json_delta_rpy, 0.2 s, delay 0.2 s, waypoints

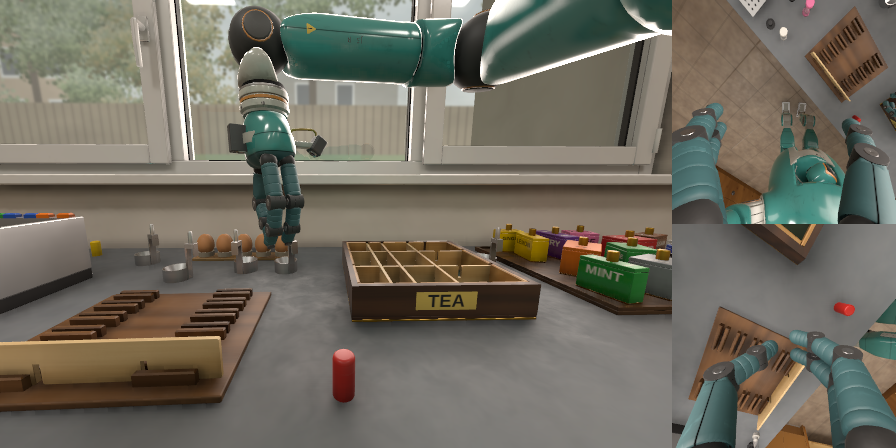R 447 -241 140, -9 2 -100, -98 20 10, 12, tips 0 -15 145, 12 14 146, -12 14 147. L 486 145 416, 0 0 -100, 0 -100 0, 126, tips 0 75 145, 12 -74 147, -12 -74 147. Base. Head -46 9. Camera 165 -67 204, 69 -71 -16, -72 -70 0

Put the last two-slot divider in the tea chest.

{"right": {"position": {"x": 18.5, "y": 83.1, "z": -0.2}, "rotation": {"roll": 0.1, "pitch": -0.2, "yaw": -18.1}, "thumb": {"thumb_x": 0.0, "thumb_y": -0.1, "thumb_z": 0.0}, "index": {"index_x": 0.0, "index_y": -0.8, "index_z": 0.0}, "middle": {"middle_x": 0.0, "middle_y": 0.6, "middle_z": 0.0}}, "left": {"position": {"x": 0.0, "y": 0.2, "z": 0.2}, "rotation": {"roll": -0.1, "pitch": -0.1, "yaw": -0.1}}, "base": {"forward": -0.3, "left": -0.2, "turn_left": 0.0}, "head": {"pan": 0.2, "tilt": 0.0}}
